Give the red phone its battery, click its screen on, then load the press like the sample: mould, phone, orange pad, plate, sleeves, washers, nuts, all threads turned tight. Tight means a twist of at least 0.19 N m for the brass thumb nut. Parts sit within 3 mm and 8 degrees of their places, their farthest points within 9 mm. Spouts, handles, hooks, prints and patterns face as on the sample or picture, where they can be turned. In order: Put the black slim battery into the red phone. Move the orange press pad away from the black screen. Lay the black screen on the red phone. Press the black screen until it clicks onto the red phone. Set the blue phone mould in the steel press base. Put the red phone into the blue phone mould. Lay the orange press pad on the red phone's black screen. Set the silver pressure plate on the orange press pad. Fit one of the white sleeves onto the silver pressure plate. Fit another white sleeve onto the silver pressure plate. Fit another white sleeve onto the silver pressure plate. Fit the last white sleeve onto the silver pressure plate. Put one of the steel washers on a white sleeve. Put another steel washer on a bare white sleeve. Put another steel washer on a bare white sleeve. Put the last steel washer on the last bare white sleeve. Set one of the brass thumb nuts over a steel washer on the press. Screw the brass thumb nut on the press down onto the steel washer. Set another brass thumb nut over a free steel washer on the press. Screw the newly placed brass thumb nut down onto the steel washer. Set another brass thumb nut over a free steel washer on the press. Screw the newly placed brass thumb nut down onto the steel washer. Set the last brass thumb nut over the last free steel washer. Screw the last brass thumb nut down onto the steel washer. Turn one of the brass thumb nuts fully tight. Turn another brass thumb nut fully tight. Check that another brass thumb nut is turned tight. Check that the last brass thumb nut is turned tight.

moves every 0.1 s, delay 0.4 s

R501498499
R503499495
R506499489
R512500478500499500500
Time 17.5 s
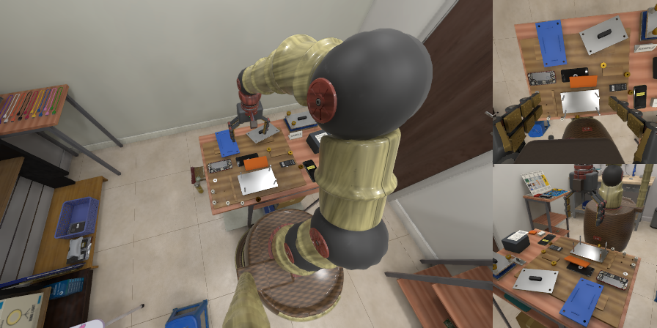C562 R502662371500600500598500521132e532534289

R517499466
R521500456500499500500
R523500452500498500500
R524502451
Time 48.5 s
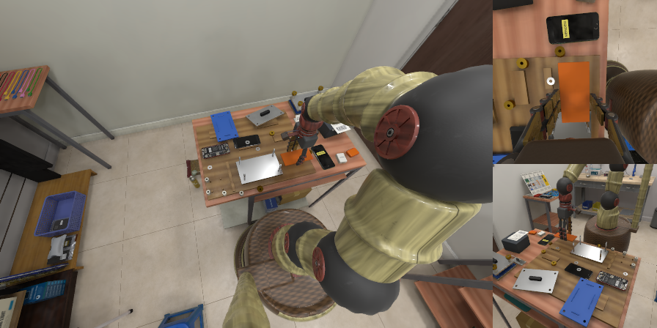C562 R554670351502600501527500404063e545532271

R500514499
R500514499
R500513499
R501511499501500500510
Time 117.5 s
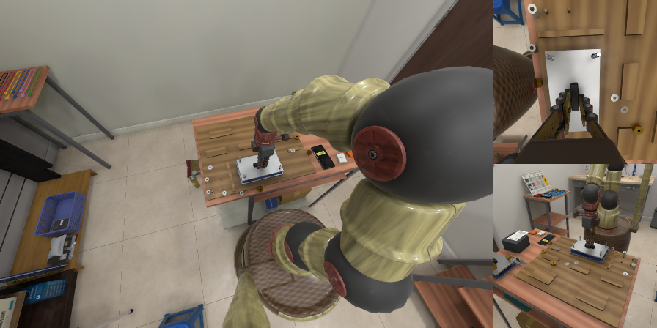C562 R516674344500600500474500596016e539532271

hold
R501492499
R499485498500501501506
R494475494500503501500
R488471489500507500500
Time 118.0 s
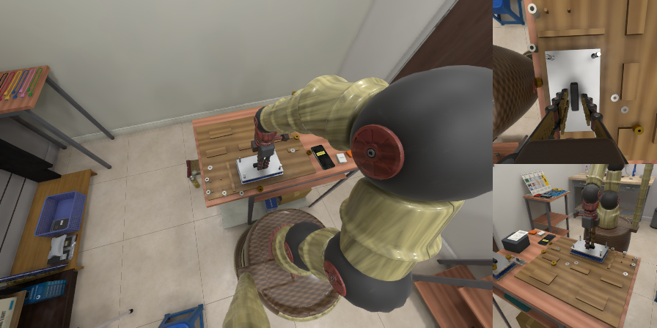C562 R516674344500600500474500596028e539532272

R477476481500513500500
R467487473500518500500
R461495468499521500500
R460498467499522500500
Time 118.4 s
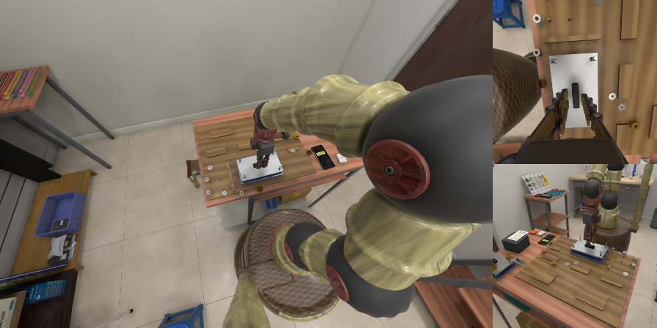C562 R514667342499600500477500597028e540531267

R459499467499523501500
R459499467500523501500
R460501467499522501500
R463506469499520502500
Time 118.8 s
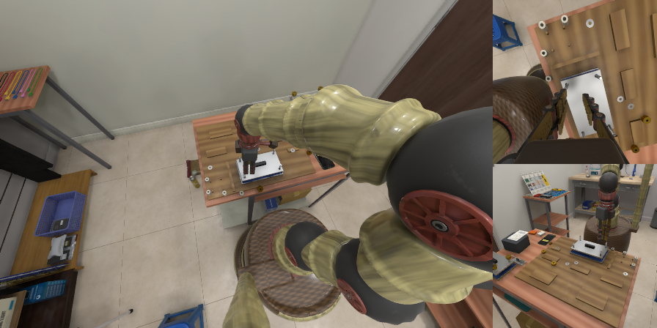C562 R500662331501600501503499600034e542530260

R471516476499516502500
R481524483499511501500
R491524491499506501500
R497518497
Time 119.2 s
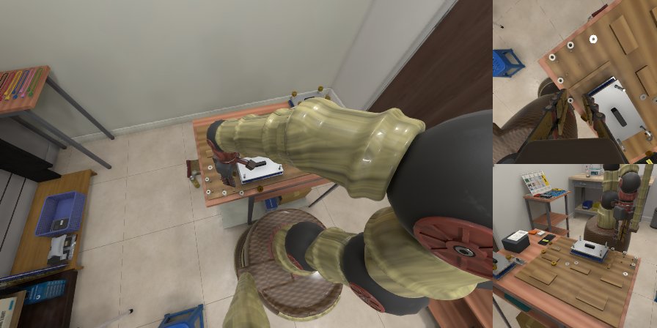C562 R483662318501600501534499594034e542530259

R501509499
hold
hold
hold
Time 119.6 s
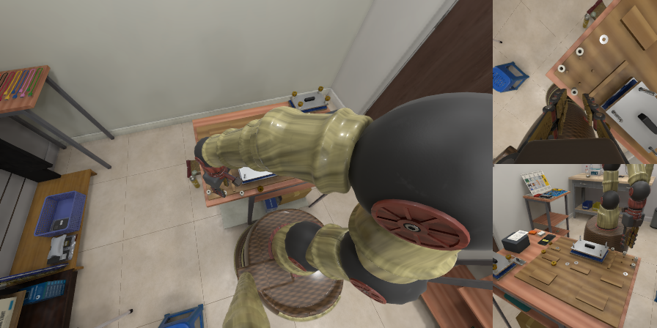C562 R476672312501600500547499588034e536531264

hold
hold
hold
hold
hold
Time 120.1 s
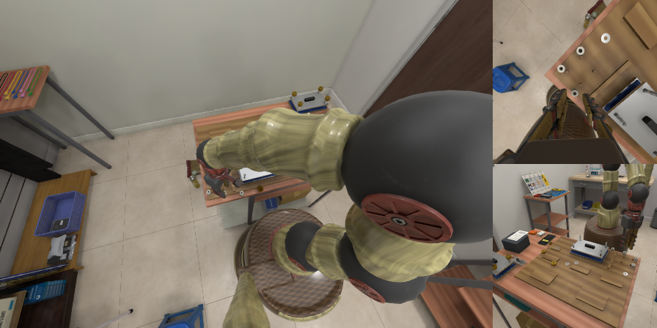C562 R476673312500600500546500589034e535531265

hold
R501503499
R501509499
R501515499
R501517499
R501515499
R501511499
R501505499
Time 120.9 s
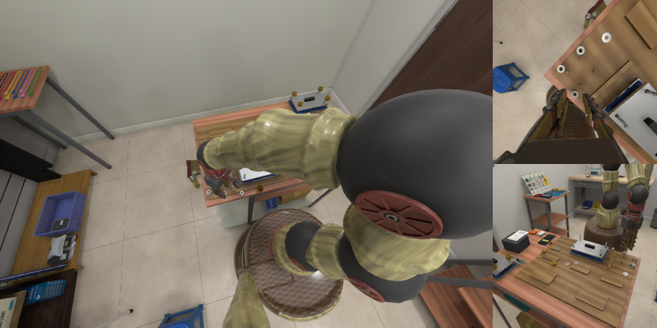C562 R476675312500600500547500589034e533532266

hold
hold
R501498499500500501478
hold
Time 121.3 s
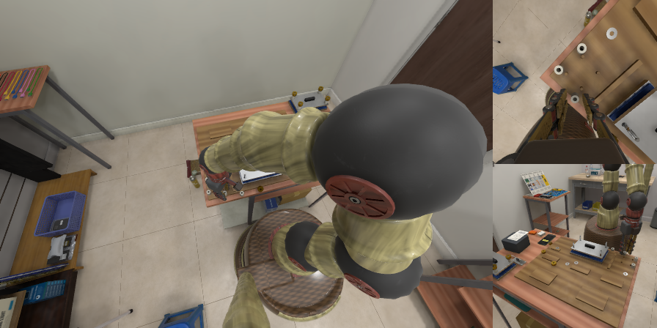C562 R476682312500600500547500589034e529534269

hold
R502499500
hold
hold
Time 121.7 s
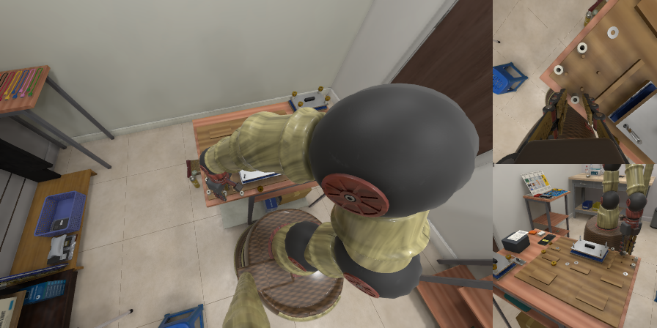C562 R476682312500600500546500589034e529534269

hold
hold
hold
R501498499500500500495
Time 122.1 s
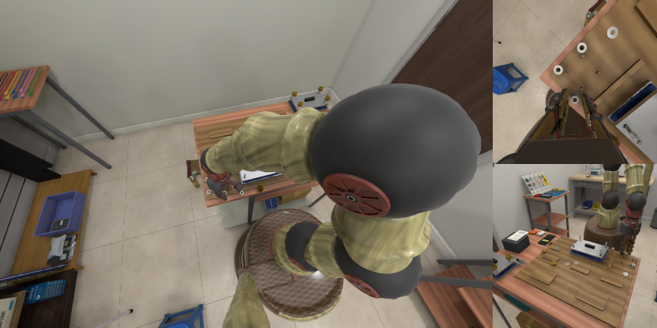C562 R476683312499600500547500589024e529534269

hold
hold
hold
hold
hold
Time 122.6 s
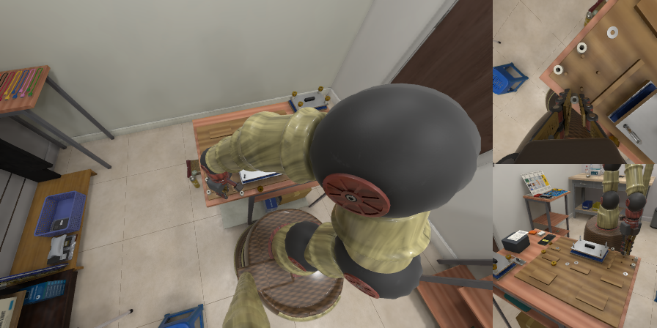C562 R476682312500600500547500589015e529534269

hold
R501493500
R503486501
R510477507
R518471515
R525470523
R531473527
R532475528
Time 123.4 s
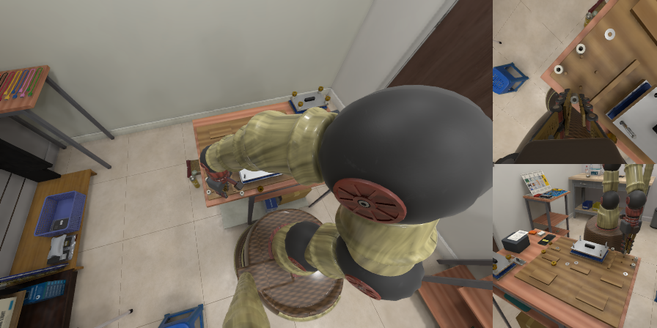C562 R477679312500600500547500589015e531533268

R529477526
R521483519
R514489512
R507494505
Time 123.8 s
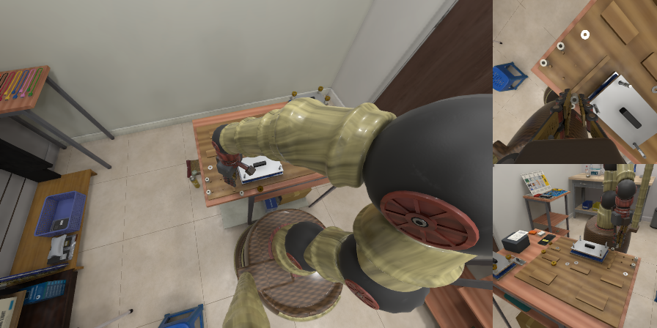C562 R487668322498600499546501589015e539531263

hold
hold
hold
hold
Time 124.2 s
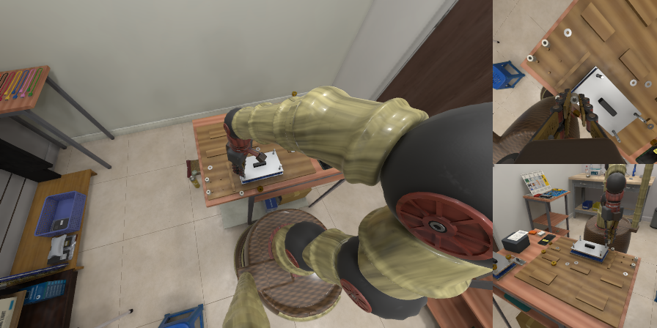C562 R494662330499600500547501589015e541530260

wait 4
R503499499
R505499498
R508499496
R509500495
R508500496
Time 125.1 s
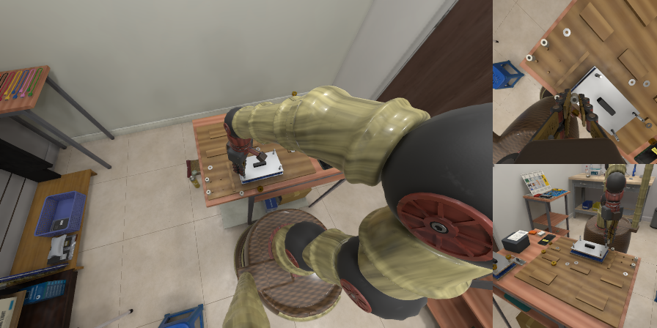C562 R494662330500600500547500589015e541530260

R505501498
R503501499
R502502499
R501502499
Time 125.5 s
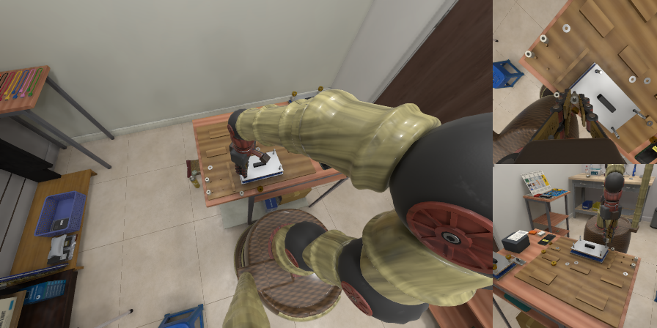C562 R497662329499600500547500589015e543530259

R501501499
R501500499
hold
hold
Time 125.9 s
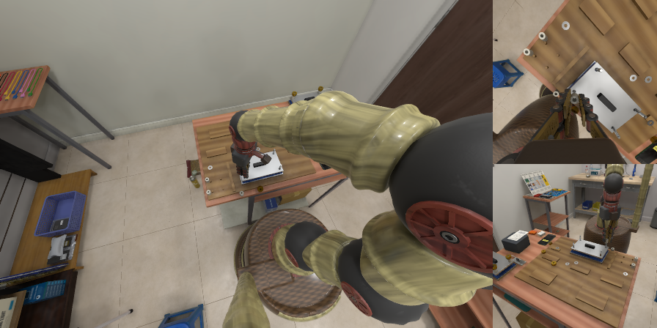C562 R498663328500600500547500589015e543530259

hold
R501504499
R501508499
R501510499
R501507499
R501504499
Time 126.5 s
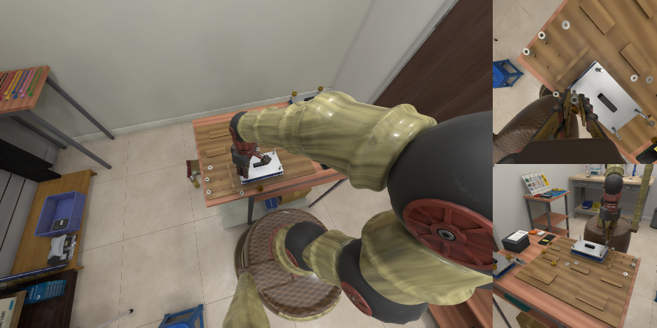C562 R498664328500600500547500589015e542530259

hold
hold
R502500499
R502499499
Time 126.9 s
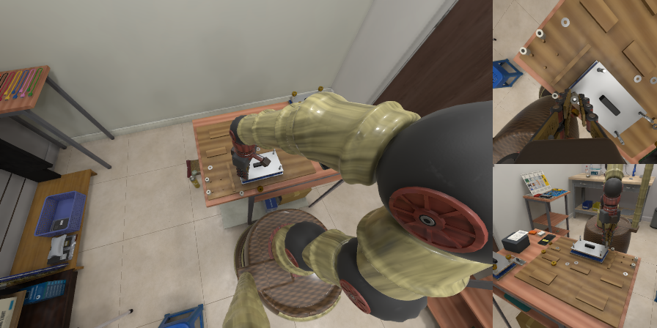C562 R498668328500600500547500589015e541530261

hold
hold
R502500499
R502501499
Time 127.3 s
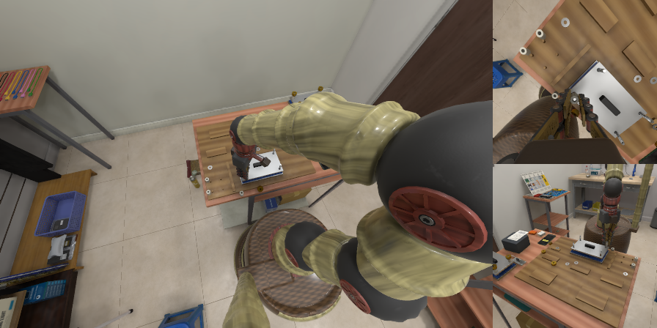C562 R498668328499600500547500589015e541530261

hold
hold
R501500500
R501499500
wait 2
R500500499
R500501499
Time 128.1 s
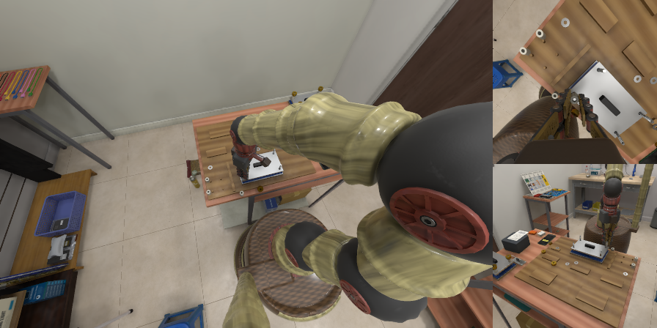C562 R498668328499600500547500589015e541530261

hold
R501499500
hold
hold
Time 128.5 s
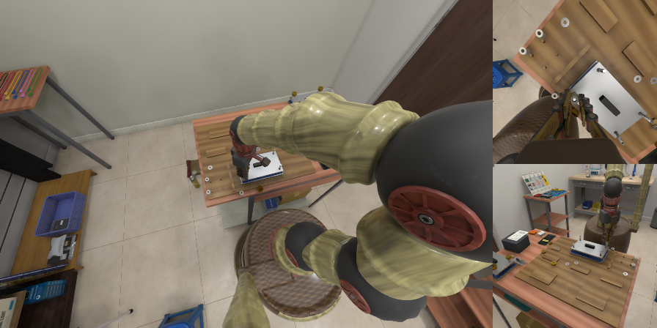C562 R498668328500600500547500589015e541530261

R501503499
R501506499
R501508499
R501506500500500500511
hold
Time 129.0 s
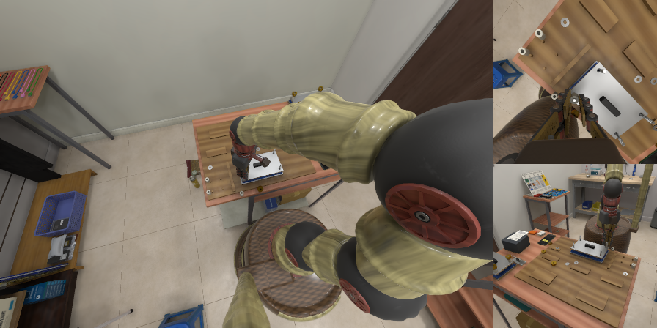C562 R498668328500600500547500589015e541531262

R501500499
R501499499
hold
hold
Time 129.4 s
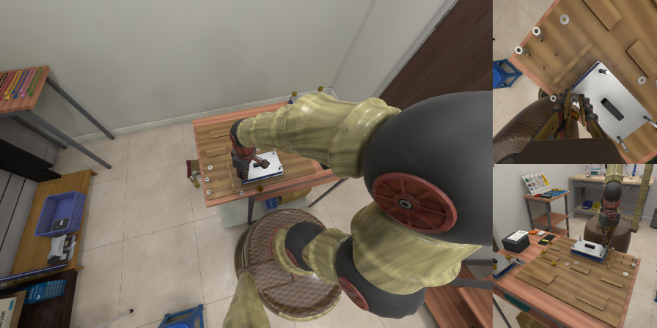C562 R498672328500600500547500589015e539531264

hold
hold
hold
hold
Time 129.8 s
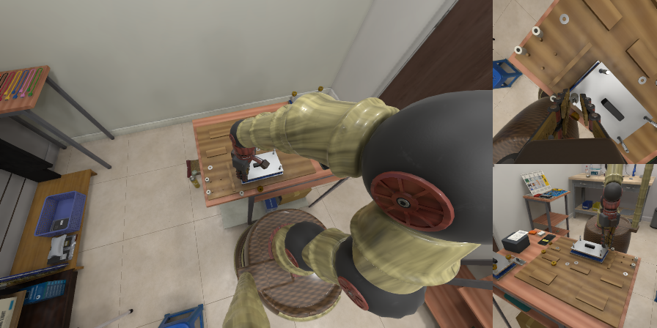C562 R497672328500600500547500589026e539531264

R501491499
R501482499500500500508
R499473499
R495471497500498500500
R482481492500493500500
R468494487500487500500
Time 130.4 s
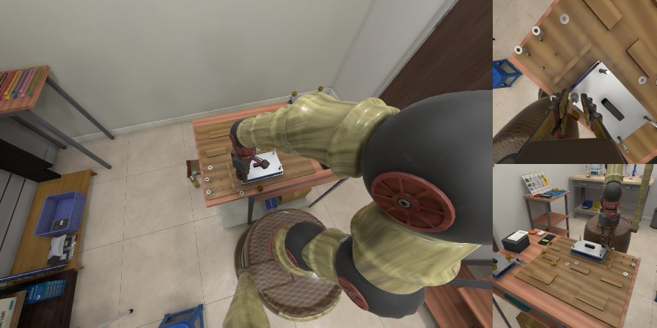C562 R498671328500600500547500589026e539531264

R456503483500483500500
R449506481500480500500
R446507479500479501500
R447507479499479501500
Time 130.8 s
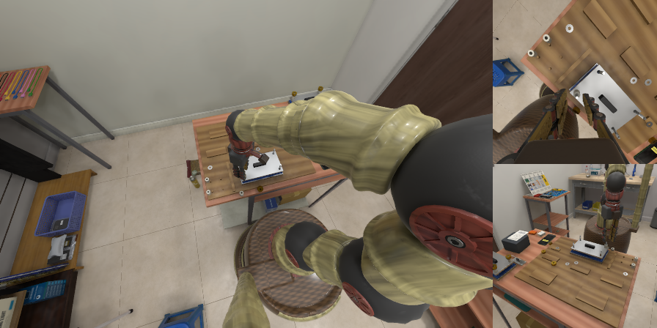C562 R494661327500600500543500590034e542530259

R454511481499482501500
R464517485499486501500
R479520491500492502500
R492518496500496502500
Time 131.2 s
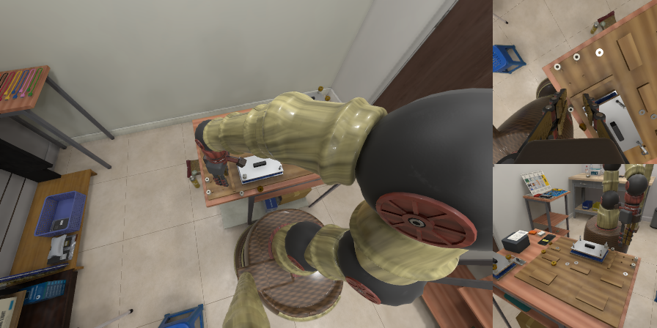C562 R474664319501600501517499598035e536530264

R500510498
hold
hold
hold
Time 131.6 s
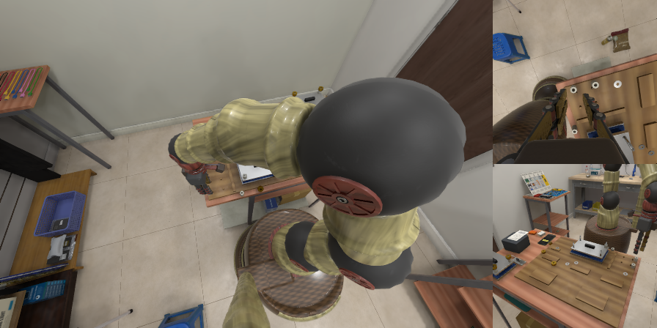C562 R459670313501600500497500600034e525533270

hold
hold
R501503499
R501509499
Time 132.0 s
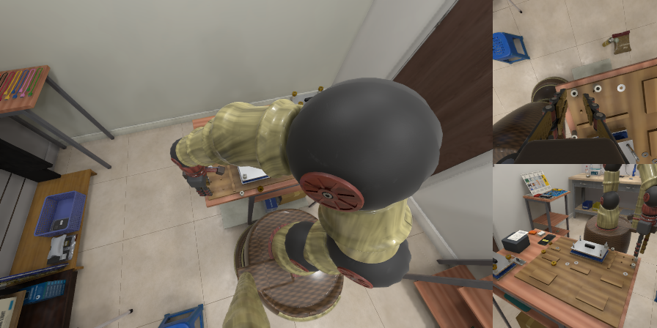C562 R458673313500600500496500600035e524533271

R501515498
R501517498
R501515499
R501511499
R501505499
